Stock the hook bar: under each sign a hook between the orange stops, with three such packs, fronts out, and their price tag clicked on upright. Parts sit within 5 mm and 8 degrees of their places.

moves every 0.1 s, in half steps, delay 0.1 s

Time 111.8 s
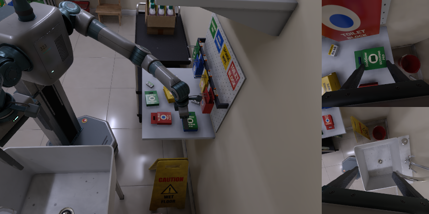C552 R411643321500600500472500404128e329590302 L549732411526597501503500400083e480672478

hold
L498496503
L498492506501502498500
L497486510501504498500
L494476531502512491500
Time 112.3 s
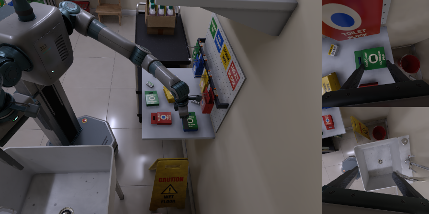C552 R411643321500600500472500404128e329590302 L549732411526597501503500400083e480672479

L488466554502522484500e518518590
L483462583507534475500
L477462604509542469500
L472464623514548463500
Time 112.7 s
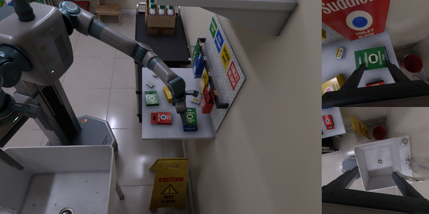C552 R411643321500600500472500404128e329590302 L548727420536593499490503401083e483676498

L467464636518554458500
L464462650523556452500
L462460656527558450500
L462460658531556448500e460480703
